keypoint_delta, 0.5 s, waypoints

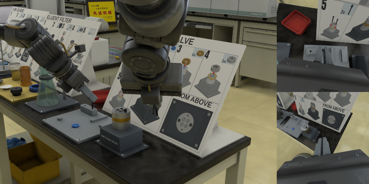R 37 245 675, 11 71 70, 99 0 -15, 3. L -144 355 1009, 54 77 34, 54 0 -84, 7. Base. Camera 423, 0 32 95, 100 0 0

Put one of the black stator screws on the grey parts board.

R500500500504500499495500501 L500516500506499492495499509 B500500500
